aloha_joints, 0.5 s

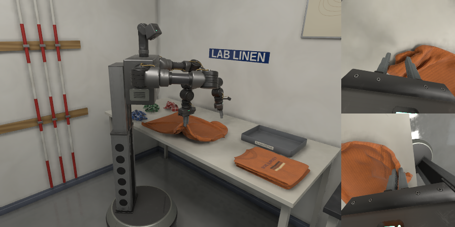R joints 89 -3 -107 122 -76 -10 78, 329 -22 147, 0 0 -100, -71 -71 0, 5. L joints 86 35 -116 76 -53 -8 -59, 635 352 88, 25 5 -97, -18 -98 -9, 40. Torso joints 824. Base. Camera 295 -1522 736, -4 95 -32, 100 5 1
[1.506, 0.612, -2.031, 1.319, -0.920, -0.134, -1.028, 0.36, 1.551, -0.047, -1.871, 2.124, -1.327, -0.170, 1.370, 0.05, 0.824, 0.000, 0.000, 0.000]

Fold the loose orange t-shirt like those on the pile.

[1.505, 0.608, -2.067, 1.291, -0.877, -0.072, -1.214, 0.36, 1.551, -0.047, -1.871, 2.124, -1.327, -0.170, 1.370, 0.06, 0.824, 0.000, 0.000, -0.001]
